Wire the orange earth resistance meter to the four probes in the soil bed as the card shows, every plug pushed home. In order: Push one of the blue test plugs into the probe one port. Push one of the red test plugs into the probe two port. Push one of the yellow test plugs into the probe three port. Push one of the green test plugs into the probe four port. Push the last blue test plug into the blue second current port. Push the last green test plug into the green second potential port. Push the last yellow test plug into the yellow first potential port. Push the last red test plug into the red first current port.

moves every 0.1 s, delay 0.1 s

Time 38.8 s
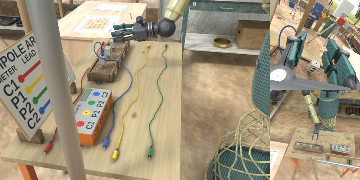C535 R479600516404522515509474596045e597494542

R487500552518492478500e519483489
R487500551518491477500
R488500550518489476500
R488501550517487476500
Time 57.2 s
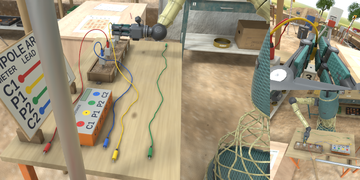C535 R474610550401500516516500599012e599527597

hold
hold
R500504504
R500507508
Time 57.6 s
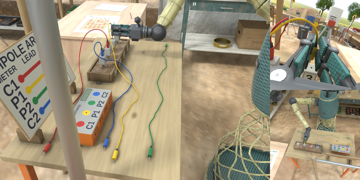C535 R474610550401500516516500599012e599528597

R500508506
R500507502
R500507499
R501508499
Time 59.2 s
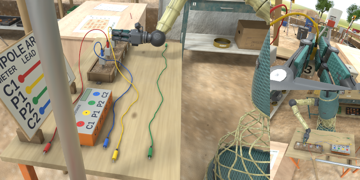C535 R474617552401498516516500599012e596534598

R499509500
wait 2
R499505500
R499502500
R500500500
R500498500
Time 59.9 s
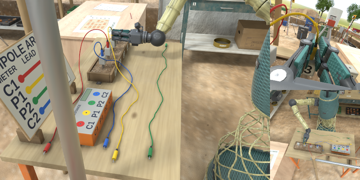C535 R474617552401499516516500599012e597533598

hold
hold
R500498499500500500533
hold
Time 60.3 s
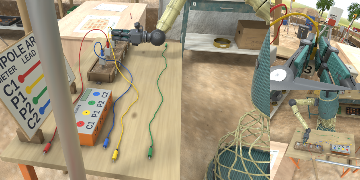C535 R474617552401500516516500599014e597533598

hold
hold
hold
hold
R505500499
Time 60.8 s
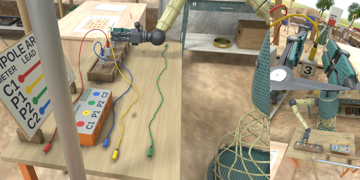C535 R474617552401500516516500599045e597533598

R514499498
R526493496502499498500e514486504
R538484493504498495500e525470502
R545479497509495490500e544465513
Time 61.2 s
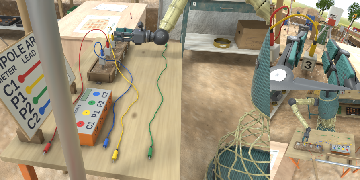C535 R482615551401502515515498599045e604526600

R546481508515491483500e564471529
R545489519519488478500e576478536
R544500524521485476500e574482529
R542507522521483476500e565480517
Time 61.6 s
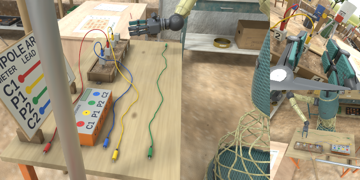C535 R502609556403525505497473596045e633516613

R538509519520483477500e551472500
R535509518518483478500e534455474
R536509519519483478500e520438448
R537508520520483478500e508435432
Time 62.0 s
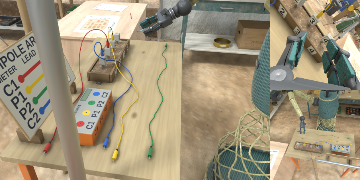C535 R519613565417555493461453579045e650498605

R537508521519484477500e498442426
R536508522518485478500
R538509523518483478500
R543510525519481476500
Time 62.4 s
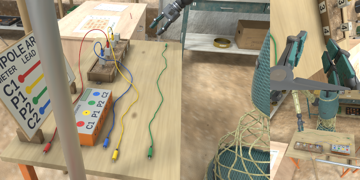C535 R536617575440580494430451552045e648478576

R544512526518482477500
R542516526514484480500e478490457
R532519522510488485500e480498477
R517519514506493491500e479504490
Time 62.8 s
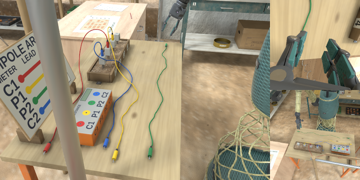C535 R552622584464593501409465523045e642473560

R505514506503497495500e483505496
R500507501e490503497
Re496501498
hold
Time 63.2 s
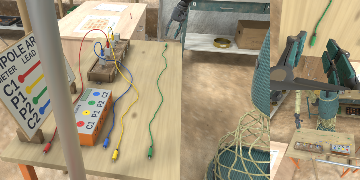C535 R556628588472596504405472515045e636474558

R500499500
hold
R500501500500500500475
R498508500
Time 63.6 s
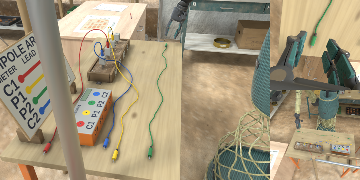C535 R556628588473596504405472515045e636474558

R495517500
R491527501500501500500
R490533502
R492529502
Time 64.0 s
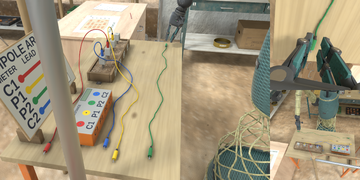C535 R554637589473596504405472516020e630478561

R495522501
R497513500
R498508499
hold
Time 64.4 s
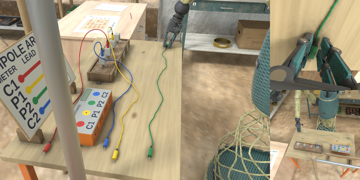C535 R551646589473596504405472516020e621485565

R499502500
hold
hold
R499502500500500500480
hold
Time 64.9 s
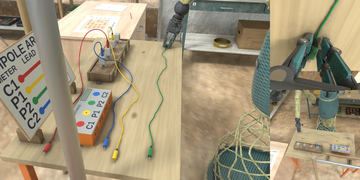C535 R551646589473596505405473516019e621485565

hold
hold
R501497499
R503489497
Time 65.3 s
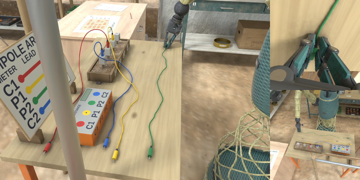C535 R551646589473596504405473516012e621485565

R504476494500501502500
R504461490499504503500
R495455488498509508500
R479458487496515514500
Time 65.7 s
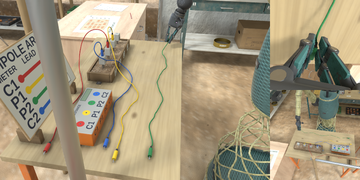C535 R552631585467594505409467523012e632476558

R467468489494519519500
R461478492492521522500
R459484493489522524500
R460488494487521525500e514524563
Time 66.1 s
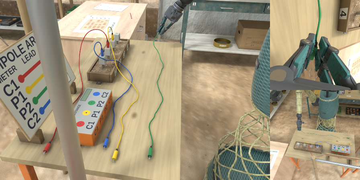C535 R536620581442581509434447553012e640476567

R461489495486520526500e511534571
R462489495484519527500e509544575
R463489495483517527500e504553574
R462489495481515527500e499563574
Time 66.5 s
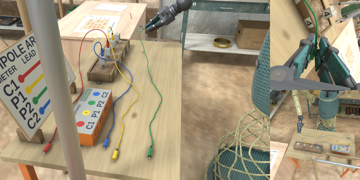C535 R519615578419557514475445580012e642493595

R461488495480512527500e494570569
R461488496479510528500e485562549
R460488496479508528500e474550528
R458489493480506526500e469550522
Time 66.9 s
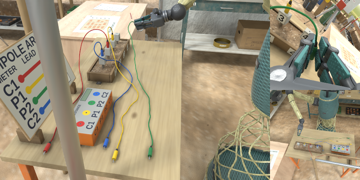C535 R501610576405527515507470595012e635516615

R457492494481504523500e469555521
R456499498484502520500e468555516
R461504500488500516500e470545508
R472507500494500509500
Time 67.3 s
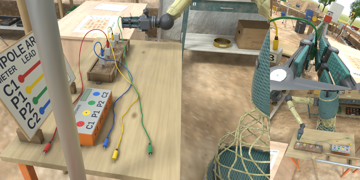C535 R483608575401503516516498599012e621537620

R485506500498500503500
R494503500
hold
R500501500
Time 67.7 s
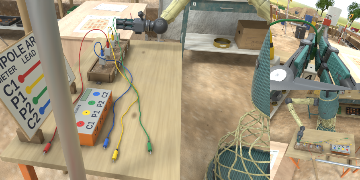C535 R479610575401500516516500599012e618540620

hold
hold
hold
R499503504
R499507507500500501500
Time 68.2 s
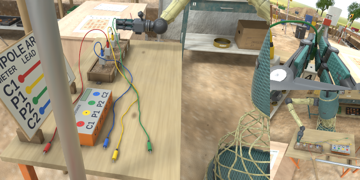C535 R478610575401500516516500599012e618541620

R499507505
R499507502
R500508499
R501509499
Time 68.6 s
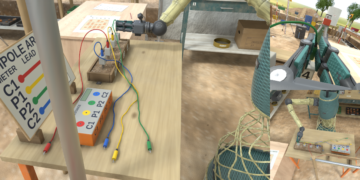C535 R478614577401500516516500599012e617544621

hold
R500503499
hold
hold
R500506500
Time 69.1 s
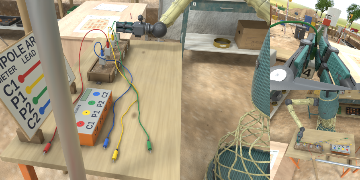C535 R478615577401499516516500599012e616544621

R500509500
R499511500
R499512500
R499513500
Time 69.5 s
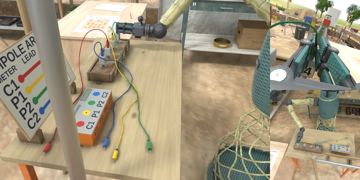C535 R478616577401498516516500599012e615546621

R499513500
R499511500
hold
hold
R499505500
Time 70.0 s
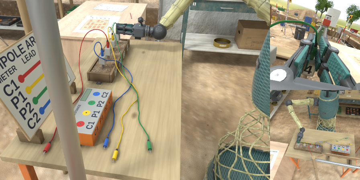C535 R478617577401498516516500599012e615547621

R499502500
R499499500
R500498499
R500498499
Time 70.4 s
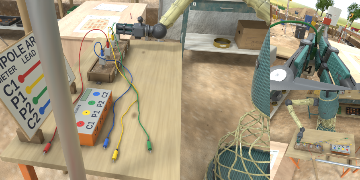C535 R478617577401500516516500599012e616546621

hold
hold
R500499499
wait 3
R501499499500500500533
hold
hold
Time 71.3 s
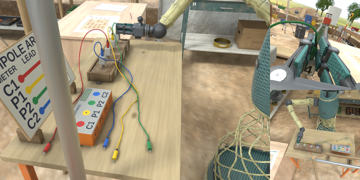C535 R478617577401500516516500599030e616545621

R500501500
hold
hold
R503499499
